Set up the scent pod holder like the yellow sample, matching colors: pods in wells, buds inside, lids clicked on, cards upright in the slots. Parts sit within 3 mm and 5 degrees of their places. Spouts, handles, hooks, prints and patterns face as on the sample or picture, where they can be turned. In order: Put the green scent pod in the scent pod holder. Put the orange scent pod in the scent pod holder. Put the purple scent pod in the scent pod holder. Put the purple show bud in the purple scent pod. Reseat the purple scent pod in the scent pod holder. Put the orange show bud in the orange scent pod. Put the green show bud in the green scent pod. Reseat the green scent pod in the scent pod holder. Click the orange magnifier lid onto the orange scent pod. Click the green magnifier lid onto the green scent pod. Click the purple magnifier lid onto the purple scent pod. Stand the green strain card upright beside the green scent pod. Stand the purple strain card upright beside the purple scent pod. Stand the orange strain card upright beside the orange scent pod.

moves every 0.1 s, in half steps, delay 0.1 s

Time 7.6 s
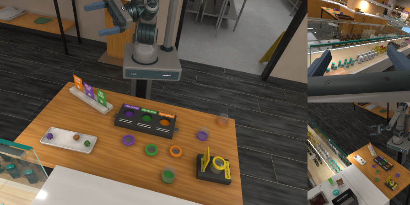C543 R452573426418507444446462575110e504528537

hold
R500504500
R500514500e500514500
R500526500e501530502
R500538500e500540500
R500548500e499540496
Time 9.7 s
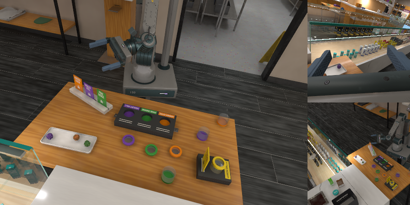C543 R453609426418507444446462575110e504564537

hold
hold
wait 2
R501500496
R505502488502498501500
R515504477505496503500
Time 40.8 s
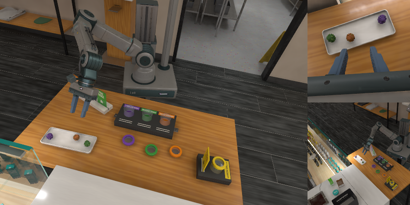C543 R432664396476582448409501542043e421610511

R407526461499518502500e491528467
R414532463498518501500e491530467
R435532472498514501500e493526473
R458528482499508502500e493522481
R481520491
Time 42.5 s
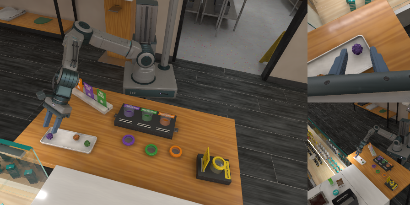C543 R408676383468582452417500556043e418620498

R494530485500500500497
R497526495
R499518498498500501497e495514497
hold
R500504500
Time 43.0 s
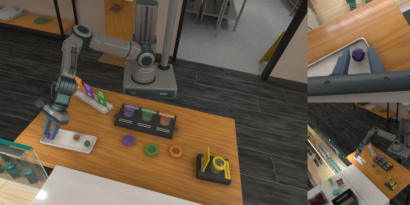C543 R406683380468582452417500556034e417624495

hold
R500500500500500500497
hold
R500500500500500500497
hold
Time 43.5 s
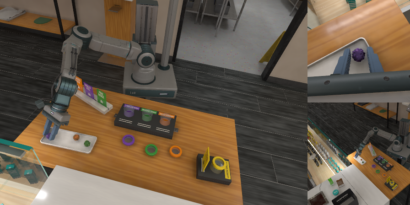C543 R406683380468581452417500556031e417625495

hold
hold
hold
hold
R500498500500500500497
R500498500500500500496
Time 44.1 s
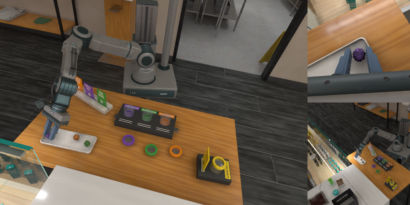C543 R406683380468581452417500556028e417625495

R500500500500500500509
R502500499500500500497
hold
hold
R500500500500500500496
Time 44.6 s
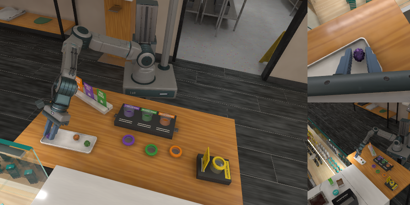C543 R406683380468581452417500556025e417625495

R500500500500500500509
R500500500500500500497
R501500502500500500509
hold
hold
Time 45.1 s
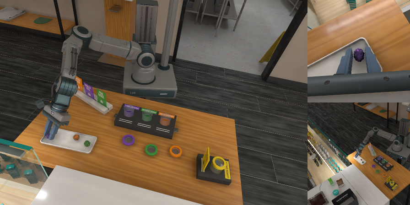C543 R406683380468581452417500556024e417625495

R500496500
R500488500
R507474502500500500509
R519460509500496500500e505480509
R545456521500492500509e504474524
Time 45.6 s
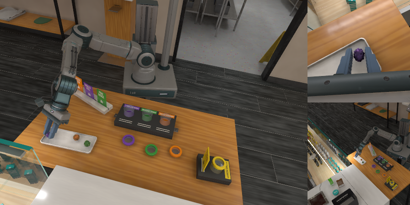C543 R407681380468581452417500556024e417623495

R567458534500488500500e505468534
R584462542502484499509e506466538
R590466544502482499500e508464539
R595474545500482500509e510468537
R597476546500482500500e509470535
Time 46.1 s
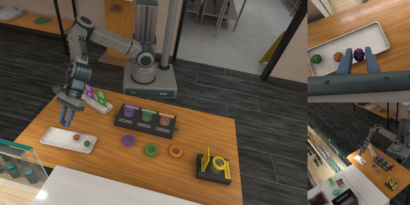C543 R425670389473581448411500546024e419614504

R598478548501482498509e508474531
R600482548501480498500e510476528
R600486548500480500500e511478524
R600486548500482500509e511480520
R600488548499482498500e510482514
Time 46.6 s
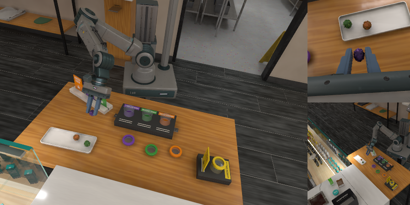C543 R451664402483581444404500530024e422607512

R600492548501482498500e511482510
R600498548502480499500e511484503
R597504546500480500500e510488497
R586518541499484498500e508490490
R569532533501486498500e506494482
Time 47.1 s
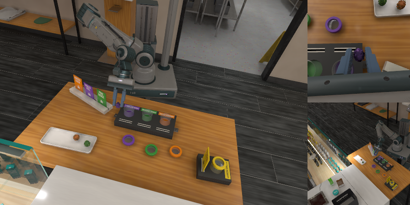C543 R478663415492581442401500513024e425602515

R540538518502492499500e503502481
R514534507e498506484
R502524501
R498512499
hold
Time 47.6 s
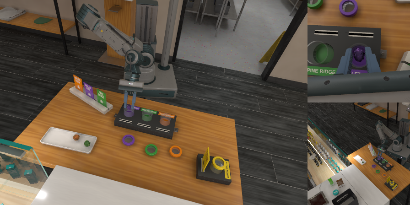C543 R487671419496582442400500507024e426602510

R500500500
hold
hold
R499504498
R499506498498500501500
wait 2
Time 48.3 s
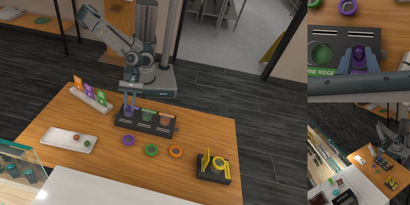C543 R487672419496581442400500507024e426602510

hold
R500500500500500500513
hold
hold
hold
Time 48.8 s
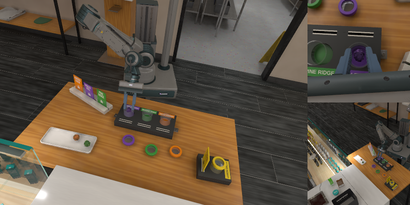C543 R487672419496581442400500507029e426602510

hold
hold
hold
hold
hold
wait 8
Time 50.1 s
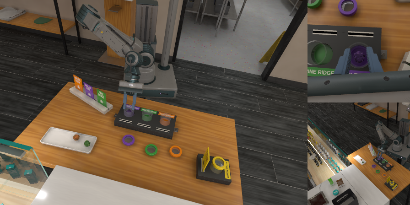C543 R487672419496581442400500507030e426602510

hold
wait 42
R500490500
R498480499
R486472487500502500500
R474468472500506500500
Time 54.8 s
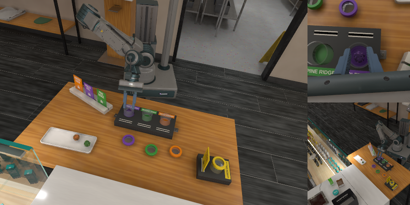C543 R487670419496581442400500507030e426602511

R449468447498510501500
R439480435500512500500
R434488431500514500500e499510473
R433496429498514501513e498514468
R433502429498514501500e496516464
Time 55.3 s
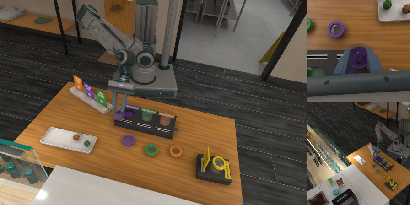C543 R475664406492582443401501515030e426603508

R434506431501514502500e499516459
R434512431501514502500e499520457
R434518433498514501500e498524455
R437524436498514501500e498526455
R445530442500512500500e499528457
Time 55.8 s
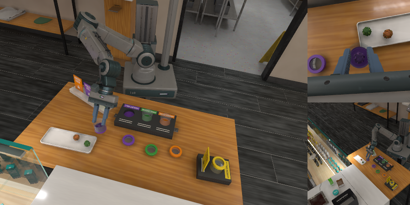C543 R455667385483582445404500529031e425609494

R459530457500510500500e499526465
R474528474
R489522489
R497514495
hold
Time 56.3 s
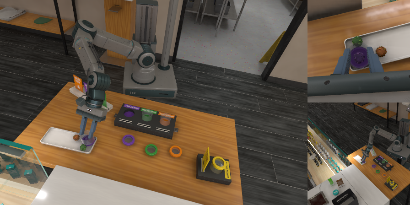C543 R447675377480582446406500534031e424614489

R500506500500502500500
hold
hold
hold
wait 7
R499500496
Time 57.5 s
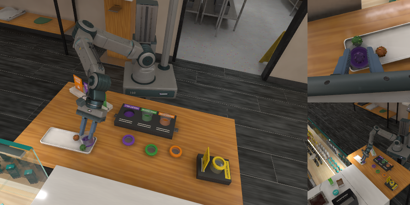C543 R447675377480581445406500535031e425614489

R497496490
R496494478
R494492469500498500500
R491498467
R493506473e501516479
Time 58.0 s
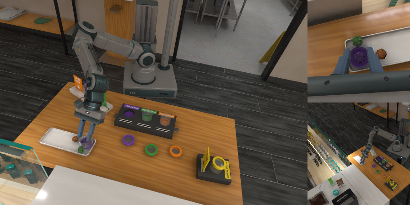C543 R446674373480582446406500535031e426615486

R496508485e498514486
R498508492
hold
hold
hold
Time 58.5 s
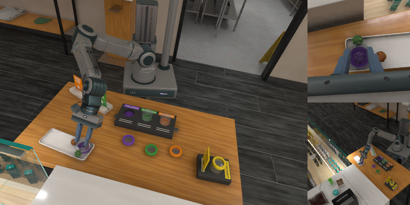C543 R445675369480581446406500534031e426617483

R499506498500500500500
hold
hold
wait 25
R500498500
R501488502
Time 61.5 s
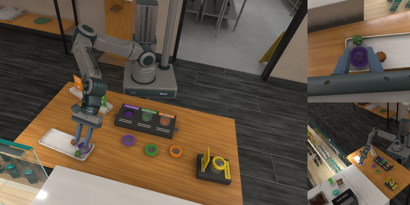C543 R445675368480581445406500534032e426617483

R503468503
R507452511e506480513
R522450529500496500500e503474526
R540456547500492500500e500468539
R551464561500490500500e500468546
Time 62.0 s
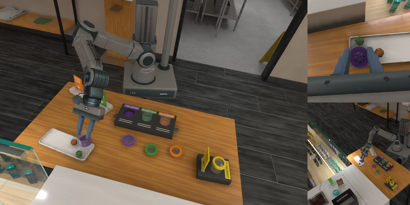C543 R448665373481581445405500532032e427613486

R554476564500490500500e498472548
R557484566500488500500e500474546
R557486566500488500500e499476544
R557490566500490500500e501480543
R555492566502490499500e501484541
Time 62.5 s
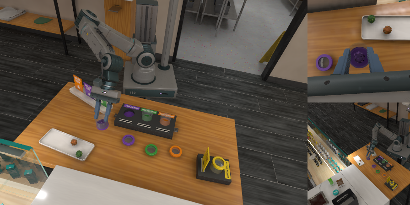C543 R463659390486581443403500523032e427605498

R557496566502488499500
R557498566499488498500
R557502566499490498500
R555506566500490500500
R554516564502490499500
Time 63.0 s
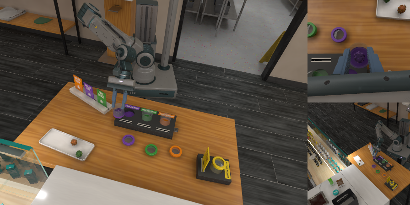C543 R478659408492581442401500513032e427600509

R549526559502490499500e496502516
R534530541500492500500
R517530518
R505522505
R502512501
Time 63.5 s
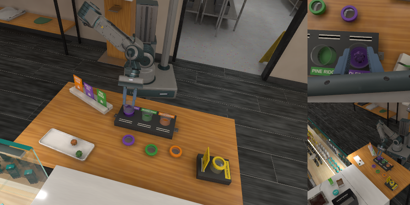C543 R487665419496581441400500507032e427600513

hold
hold
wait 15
R500504500
R502510501
R502512501
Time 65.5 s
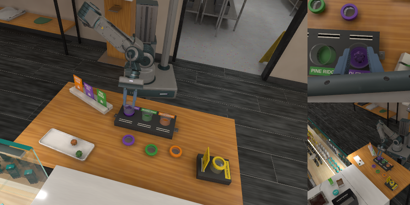C543 R487667419496581442400500507032e427600512

R501510502
R500510500
R500510500
R500512500
R501498502
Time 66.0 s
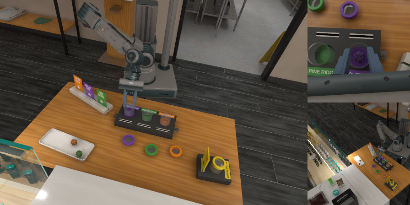C543 R487669419496581441400500507032e427600511

hold
hold
hold
hold
hold
R501500502502500499490
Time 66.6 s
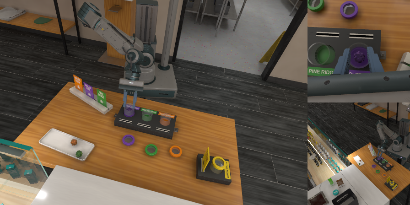C543 R487669419496581441400500507032e427600511

hold
hold
hold
hold
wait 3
R500500500500500500540
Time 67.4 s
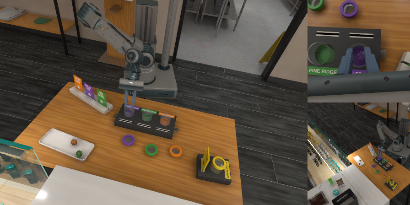C543 R487669419496581442400500507022e427600511

R500500500500500500540
R500500500500500500535
hold
R500502500
R500506500
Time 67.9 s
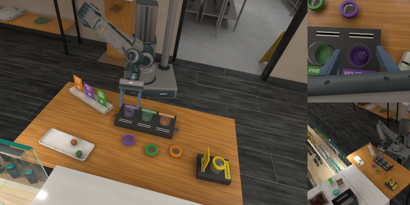C543 R487669419496581442400500507068e427600511

R500512500
R500524500
R500532500
R500528500
R500518500
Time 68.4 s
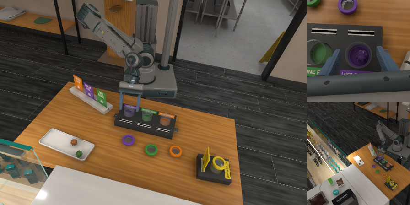C543 R487675419496581442400500507068e427601510

R500510500
R500506500
hold
hold
R500500500500500500480
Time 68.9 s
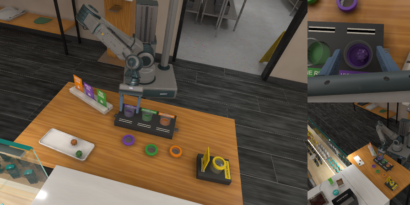C543 R487677419496581442400500507068e426602508

hold
hold
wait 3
R500492500
R500484500
R500474500
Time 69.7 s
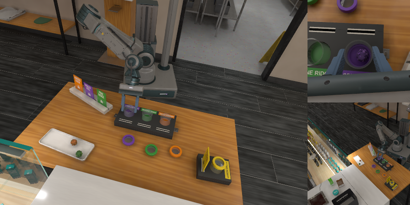C543 R487676419496581442400500507051e427602508

R500466500501500502500
R502464499505500511500
R504468499511500520500
R505480497513500525500e543460468
R504494499513500525500
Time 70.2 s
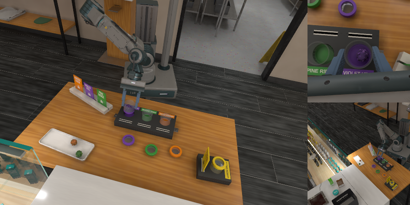C543 R488668419488584446401490507051e432595509

R504500499515500525500
R503502497514500523500
R501500498508500514500
R500500500501500504500
R497500503493500489500
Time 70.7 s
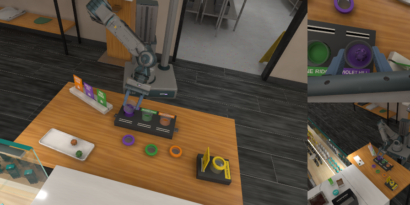C543 R488667418473585455404471505051e443587500

R496500501488500478500
R496498501491500484500
hold
hold
hold
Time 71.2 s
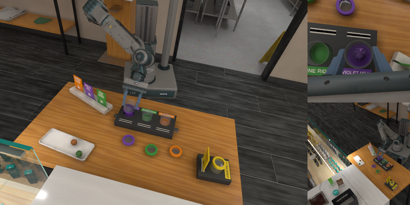C543 R488667419481585450402482506051e437591505

R498500501496500493500
R498500501492500486500
R495502503490500484500
R499504502490500484500
R500508500492500486500
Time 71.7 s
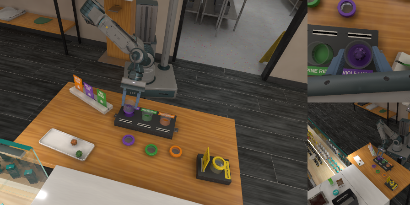C543 R488668419490583444400493507051e431596509

R498512501494500487500
R498514501496500493500
R498510501497500497500
R500506500
hold
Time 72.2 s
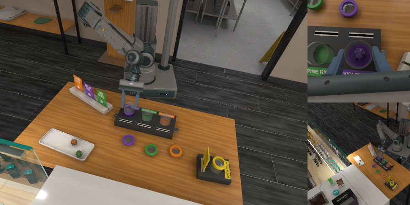C543 R487671419496581442400500507051e428599511

hold
hold
R501502502
R501506502
R501510502
R500512500
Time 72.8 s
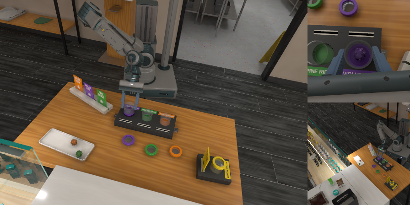C543 R487672419496581442400500507051e428600511

R500510500
R500510500
R500510500
R500512500
R500512500
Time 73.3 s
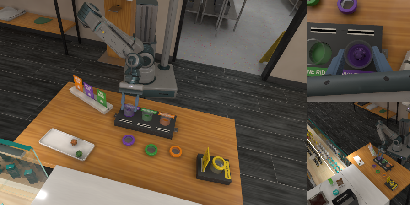C543 R487675420496581442400500507051e427600510

R500510500
R500510500
R501512502
R500500500
hold
